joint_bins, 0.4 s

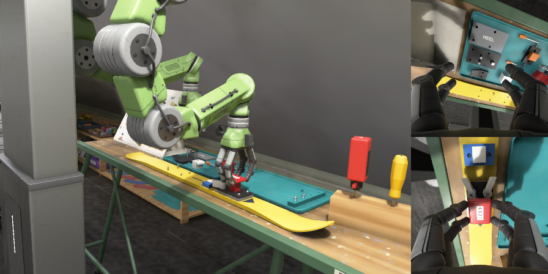R joints -6 -27 40 97 126 140 132, 375 -167 926, 0 0 -100, 100 0 0, 40, tips 18 -27 146, 18 29 146, -18 29 146, -18 -27 146. L joints 6 -6 67 43 131 133 -129, 529 244 989, -1 0 -100, 27 -96 0, 94, tips 18 55 147, 18 -55 147, -18 -55 147, -18 55 147. Torso joints 830. Base. Camera -359 -856 1249, 65 73 -20, 75 -66 4

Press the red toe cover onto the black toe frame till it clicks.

128 122 141 128 117 143 117 91 128 126 128 128 131 128 128 131 128 128 125 128 123 187 68 97 159 77 121 191 128 128 128 128 128 128 128 128 128 128 128 128 128 128 128 128
